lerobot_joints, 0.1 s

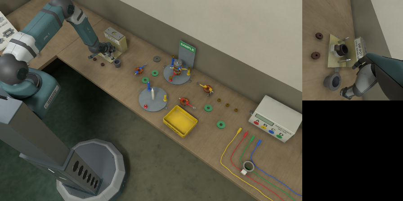R joints 9 77 92 -32 -37, 630 -96 104, 14 -38 -91, 94 34 0, 45, tips 15 6 124, 15 88 125, 6 43 74. Torso joints 937. Base. Camera -320 -703 1279, 49 19 -85, 29 -95 -5
{"j1.pos": 8.7, "j2.pos": 77.0, "j3.pos": 92.0, "j4.pos": -32.4, "j5.pos": -36.5, "grip.pos": 47, "thumb_x.pos": 15.1, "thumb_y.pos": 5.6, "thumb_z.pos": 124.3, "index_x.pos": 15.4, "index_y.pos": 88.0, "index_z.pos": 125.4, "middle_x.pos": 6.3, "middle_y.pos": 43.5, "middle_z.pos": 74.0, "t1.pos": 936.5, "forward.pos": 0.0, "left.pos": 0.0, "turn_left.pos": 0.0}

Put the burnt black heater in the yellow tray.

{"j1.pos": 5.0, "j2.pos": 76.9, "j3.pos": 88.1, "j4.pos": -28.5, "j5.pos": -36.4, "grip.pos": 47, "thumb_x.pos": 15.0, "thumb_y.pos": 5.2, "thumb_z.pos": 124.3, "index_x.pos": 15.4, "index_y.pos": 87.9, "index_z.pos": 125.4, "middle_x.pos": 6.4, "middle_y.pos": 43.5, "middle_z.pos": 74.1, "t1.pos": 936.5, "forward.pos": 0.1, "left.pos": 0.0, "turn_left.pos": 0.0}
